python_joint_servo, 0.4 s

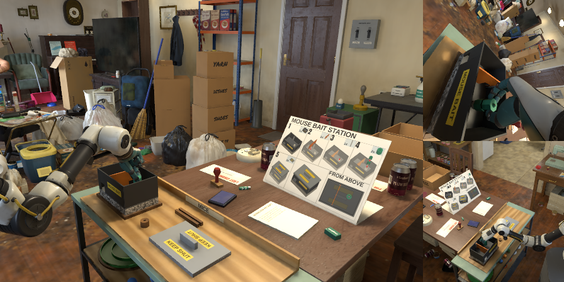R joints 28 8 93 16 -75 -45, 601 -280 110, 26 -31 -91, 78 62 1, 22, tips 14 28 124, 25 66 125, 6 65 125, -10 43 56, -22 42 51. Torso joints 329. Base. Camera -301 -876 600, 89 32 -32, 34 -94 1
arm.servo_j([0.492, 0.145, 1.617, 0.272, -1.309, -0.791])
arm.gripper.move(0.022)
arm.move_thumb(0.014, 0.028, 0.124)
arm.move_index(0.025, 0.066, 0.125)
arm.move_middle(0.006, 0.065, 0.125)
arm.move_ring(-0.010, 0.043, 0.056)
arm.move_little(-0.022, 0.042, 0.051)
torso.move(0.329)
base.move(0.000, 0.000, 0.000)

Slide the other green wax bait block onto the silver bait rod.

arm.servo_j([0.487, 0.145, 1.609, 0.272, -1.296, -0.794])
arm.gripper.move(0.031)
arm.move_thumb(0.014, 0.023, 0.124)
arm.move_index(0.025, 0.072, 0.125)
arm.move_middle(0.006, 0.071, 0.125)
arm.move_ring(-0.011, 0.042, 0.056)
arm.move_little(-0.021, 0.041, 0.051)
